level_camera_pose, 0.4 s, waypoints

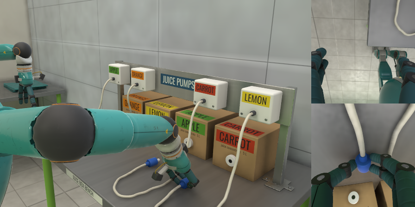R 92 446 733, 30 86 41, -68 -10 73, 20, tips 0 -18 145, 12 19 146, -12 18 146. L -561 329 1168, -1 100 0, 66 1 -75, 126, tips 0 75 145, 12 -74 147, -12 -74 147. Base. Camera 469, 0 27 96, 100 -1 0
R523611433530586541432490573020t500500500i500500500m500500500 L360582542499600500566501425126t500500500i500500500m500500500 B500500500

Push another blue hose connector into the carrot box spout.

R529609428533586539436490576005t500530483i500473488m500476489
